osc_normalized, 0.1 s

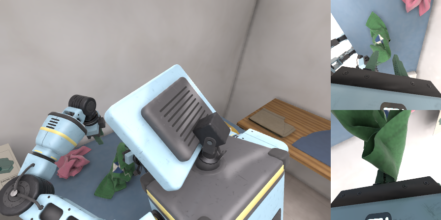R 530 75 239, 97 18 -18, -15 97 20, 2. L 533 170 354, 11 -17 -98, 90 -41 17, 40. Base. Camera -85 290 911, 64 -51 -57, -61 -79 2

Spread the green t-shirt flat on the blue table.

[-0.002, -0.040, -0.004, 0.068, 0.085, -0.019, 1.00, 0.022, 0.080, -0.015, 0.031, -0.012, -0.099, 0.27, 0.000, 0.000, 0.000]
